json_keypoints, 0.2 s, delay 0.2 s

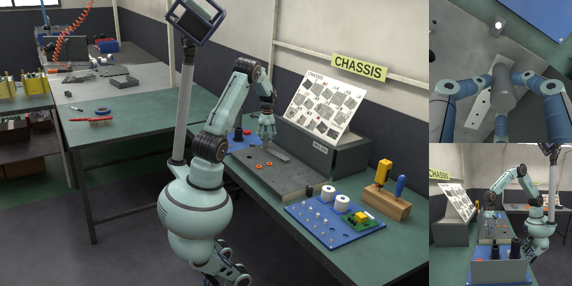R 445 275 100, 2 0 -100, 100 1 2, 27, tips 0 -21 145, 21 12 146, -16 11 145. Base. Camera -599 -1187 961, 40 80 -45, 90 -44 0
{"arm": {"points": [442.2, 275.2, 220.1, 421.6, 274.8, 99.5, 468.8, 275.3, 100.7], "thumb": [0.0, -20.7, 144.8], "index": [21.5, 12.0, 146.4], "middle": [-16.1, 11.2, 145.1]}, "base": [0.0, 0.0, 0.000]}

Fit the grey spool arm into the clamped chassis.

{"arm": {"points": [442.4, 275.2, 216.6, 412.7, 274.9, 95.9, 477.8, 275.5, 97.4], "thumb": [0.0, -29.9, 145.8], "index": [26.2, 15.0, 146.4], "middle": [-25.7, 15.6, 146.1]}, "base": [-0.1, 0.1, 0.000]}
